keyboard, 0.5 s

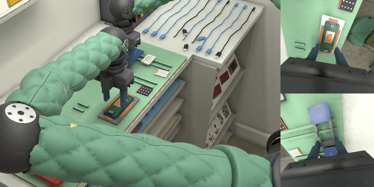R -57 868 1178, 0 100 0, -86 0 51, 47. L -76 842 939, 0 100 0, 86 0 -51, 50. Camera 901, 0 66 75, 100 0 0

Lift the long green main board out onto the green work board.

R> f2 w1 z10 L> d1 f3
